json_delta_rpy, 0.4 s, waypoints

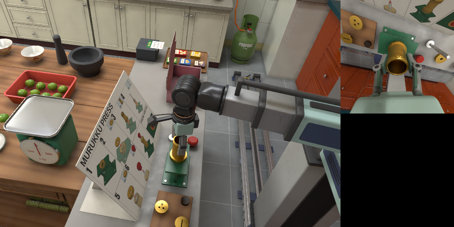R -48 -580 148, 1 0 -100, -95 -32 -1, 46. Base. Camera 506 -571 826, -71 -6 -70, -14 99 5

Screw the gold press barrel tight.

{"arm": {"position": {"x": -1.0, "y": -0.5, "z": 0.2}, "rotation": {"roll": 0.0, "pitch": 0.0, "yaw": -1.0}, "grip": 0.62}}
